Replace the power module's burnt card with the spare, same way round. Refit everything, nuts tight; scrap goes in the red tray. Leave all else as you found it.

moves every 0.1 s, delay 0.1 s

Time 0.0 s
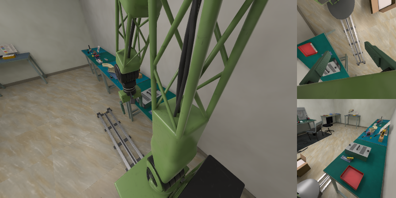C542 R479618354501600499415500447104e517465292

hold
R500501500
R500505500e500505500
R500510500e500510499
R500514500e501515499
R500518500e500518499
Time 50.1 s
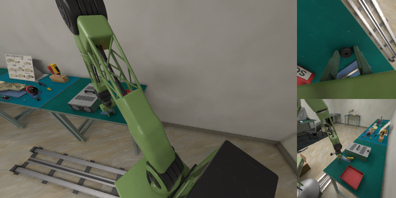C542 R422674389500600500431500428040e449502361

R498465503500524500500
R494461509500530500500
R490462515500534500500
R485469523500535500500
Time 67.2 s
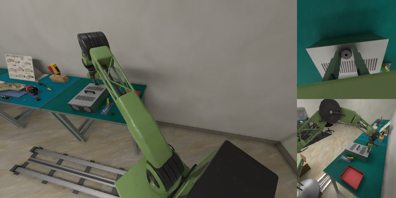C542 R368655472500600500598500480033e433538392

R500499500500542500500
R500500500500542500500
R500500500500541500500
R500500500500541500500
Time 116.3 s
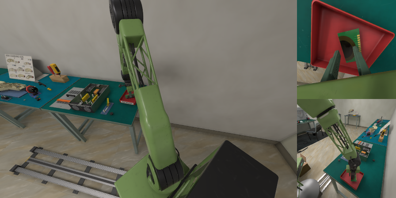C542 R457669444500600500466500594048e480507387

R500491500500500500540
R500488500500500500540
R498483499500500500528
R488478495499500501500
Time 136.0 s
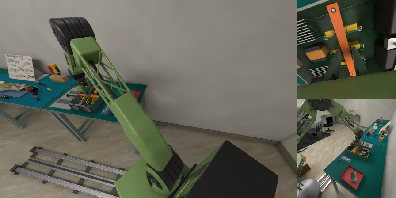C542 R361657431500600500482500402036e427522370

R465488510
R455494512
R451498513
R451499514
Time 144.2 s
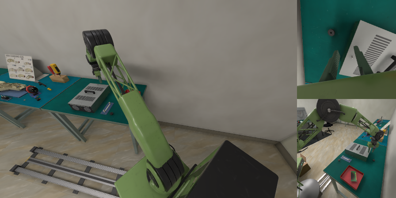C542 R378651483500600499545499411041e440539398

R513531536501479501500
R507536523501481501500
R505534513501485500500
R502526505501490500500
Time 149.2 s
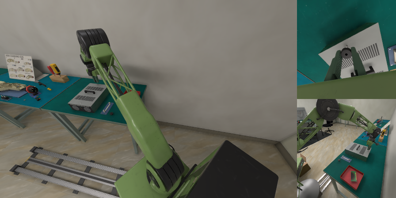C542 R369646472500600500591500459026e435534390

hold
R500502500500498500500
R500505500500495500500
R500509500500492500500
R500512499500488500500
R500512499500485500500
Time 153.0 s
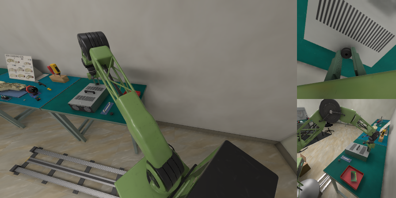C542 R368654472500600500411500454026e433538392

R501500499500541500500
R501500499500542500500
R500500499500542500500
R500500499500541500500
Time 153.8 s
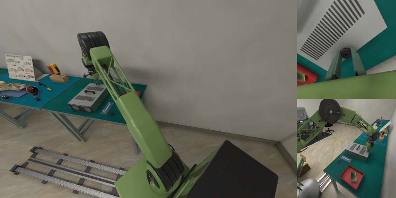C542 R368654472500600500433500574026e433537392

R500500499500541500500
R500500499500541500500
R499500499500542500500
R499500499500542501500
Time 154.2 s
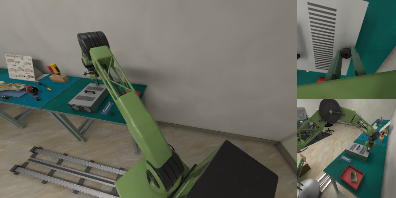C542 R369654472500600500480500598026e433537392

R499500500500541501500
R500500500500536500510
R499500500500521500507
hold
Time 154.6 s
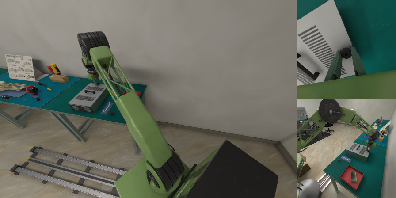C542 R369654472500600500542500591028e433538392

hold
R501500500500494500500
R501500500500479500500
R500500500500465500500
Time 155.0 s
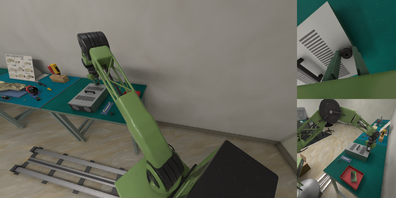C542 R369654472500600500537500593033e433537392

R499500500500459500500
R500500500500459500500
R500500500500459500500
R500500500500459500500
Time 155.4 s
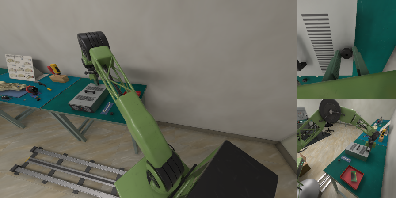C542 R368654471500600500486500599033e433537392

R500500500500458500500
R500500500500458500500
R500500500500459500500
R500500500500459500500
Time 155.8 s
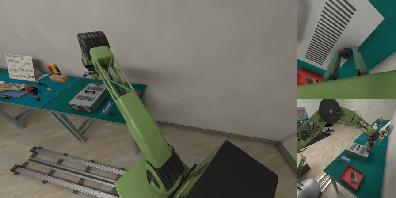C542 R368654472500600500431500572033e433537392

R500500500500459500500
R500500500500458500500
R500500500500458500500
R500500500500459500500
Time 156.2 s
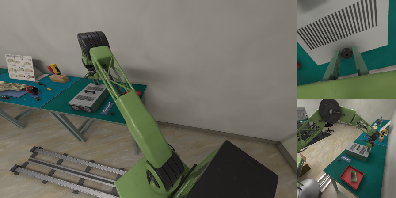C542 R368654471500600500402500519033e433537392

R500500500500459500500
R500500500500459500500
R500500500500458500500
R500500500500458500500
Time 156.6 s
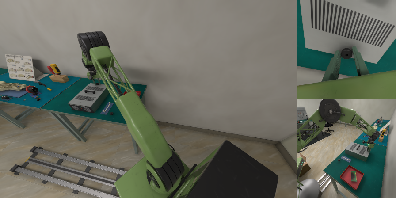C542 R368654471500600500413500451033e433537392

R500500500500459500500
R500500500500459500500
R500500500500459500500
R500500500500458500500
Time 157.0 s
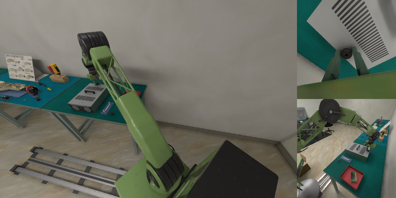C542 R368654471500600500457500410033e433538392

R500500500501458500500
R500500500501459500500
R500500500500459500500
R500500500500459500500
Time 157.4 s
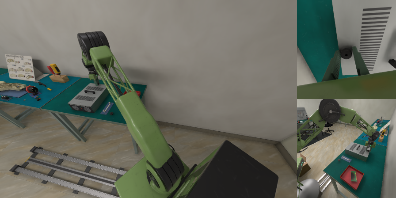C542 R368654471500600500518500402033e433537392

R500500500500458500500
R500500500500458500500
R500500500500459500500
R500500500500459500500
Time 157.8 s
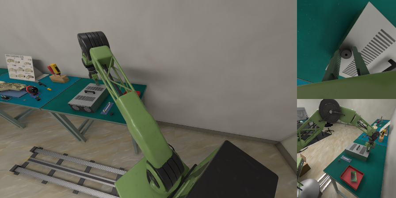C542 R368654472500600500572500430033e433538392

R500500500500458500500
R500501500500458500500
R500500500501459500500
R500499500501459500500
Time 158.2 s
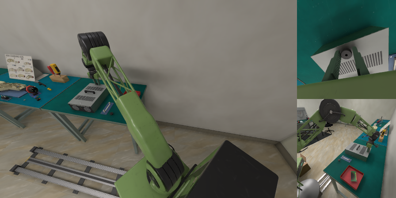C542 R368655471500600499598500478033e433538392

R500500500500463500489
R500500500500477500500
hold
hold
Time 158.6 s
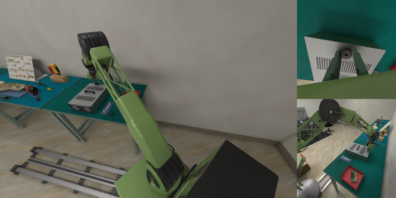C542 R368654471500600500596500528027e433537392

hold
R500499500500501500494
hold
R500499500500500500500
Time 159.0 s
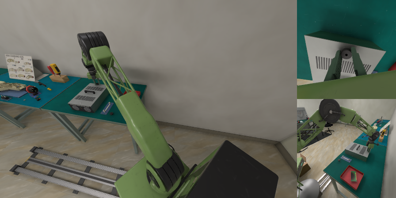C542 R368655471500600500596500528027e433538392

hold
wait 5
R500498500500517500500
R500498500500534500500
R500498500500541500500
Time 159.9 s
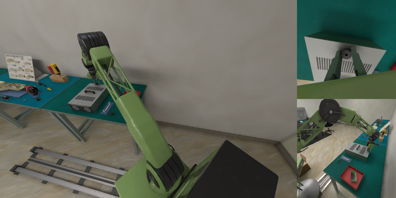C542 R368655471500600500599500511027e433538392

R500498500500542500500
R500498500500542500500
R500498500500541500500
R500498500500541500500
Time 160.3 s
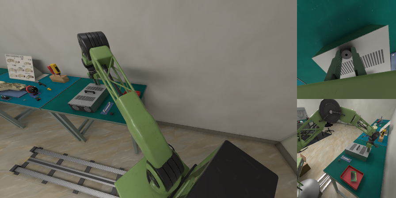C542 R368655471500600500587500451027e433538392

R500498500500542500500
R500498500500542500500
R501498500500541500500
R501498500500541500500
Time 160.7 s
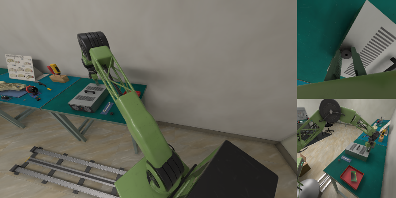C542 R368655471500600500543500410027e433538392

R500498500500542500500
R500498500500542500500
R500498500500541501500
R501498500500541501500
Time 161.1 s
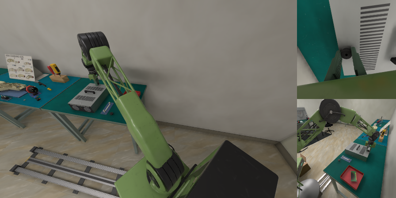C542 R368655472500600500482500402027e433538392

R501498500500541500500
R500498500500542500500
R500498500500542500500
R500498500500541500500
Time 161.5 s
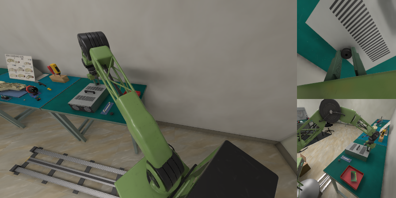C542 R368655472500600500434500425027e433538392

R501498500500541500500
R501498500500542500500
R500498500500542500500
R500498499500541500500
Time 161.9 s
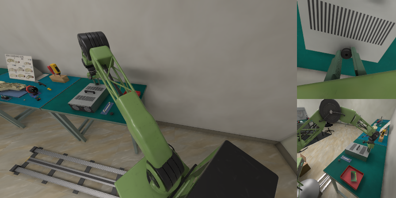C542 R368655472500600500401500485027e433538392

R500498499500541500500
R500498500500542500500
R500498500500542500500
R500498500500541501500
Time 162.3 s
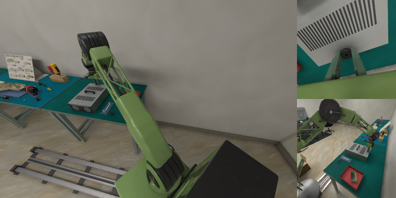C542 R368655472500600500411500546027e433538392

R500498500500541501500
R500498500500541500500
R500498500500542500500
R500498500500542500500
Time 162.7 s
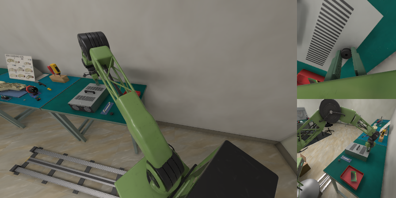C542 R368655472500600500447500585027e433538392

R500498500500541500500
R500498500500541500500
R500498500500542500500
R500498500500540500510
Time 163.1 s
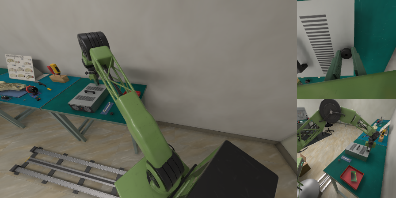C542 R368655472500600500506500600027e433538392

R500498500500526500506
hold
hold
R500501500500498500500
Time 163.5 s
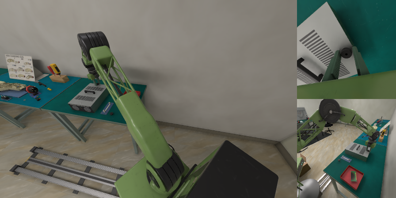C542 R368654472500600500543500590033e433538392

R500501500500485500500
R500501500500468500500
R500500500500460500500
R500499499500459500500
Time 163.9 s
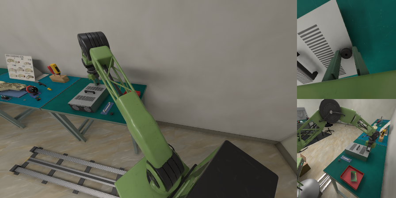C542 R368654472500600500514500599033e433538392

R500500500500459500500
R500500500500458500500
R500500500500458500500
R500500500500459500500
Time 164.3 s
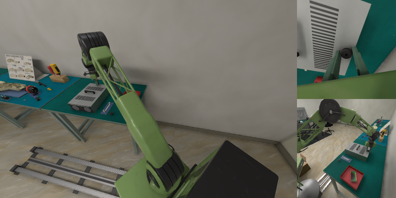C542 R368654472500600500461500592033e433538392

R500500500500459500500
R500500500500458500500
R500499500500458500500
R500500500500459500500
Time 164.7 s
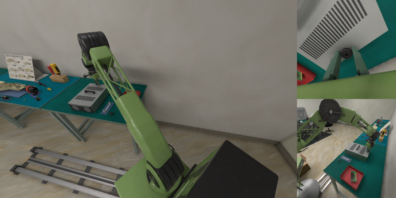C542 R368654472500600500411500545033e433538392

R500500500500459500500
R500500500500459500500
R500500500500459500500
R500500500500458500500
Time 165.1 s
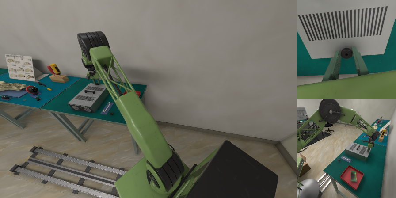C542 R368654472500600500400500493033e433538392

R500500500500458500500
R500500500500459500500
R500500500500459500500
R500500500500458500500
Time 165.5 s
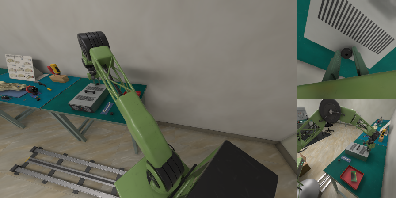C542 R368654471500600500428500430033e433537392

R500500500500458500500
R500500500500459500500
R500500500500459500500
R500500500500459500500
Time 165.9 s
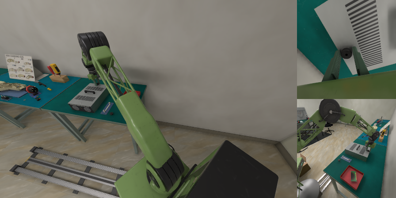C542 R368654472500600500482500402033e433538392

R500500500500458500500
R500500500500458500500
R500500500500459500500
R500500500500459500500
